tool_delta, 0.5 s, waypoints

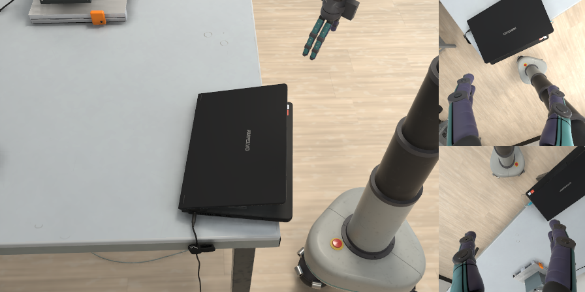R 272 516 968, 0 100 0, -69 0 -73, 83, tips 0 -50 96, 8 49 97, -8 49 97. L 192 567 691, -11 99 2, 58 4 82, 83, tips 0 50 96, 8 -49 97, -8 -49 97. Camera 990, 0 79 61, 100 0 0

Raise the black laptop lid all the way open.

R500500500 L487443554521533457500
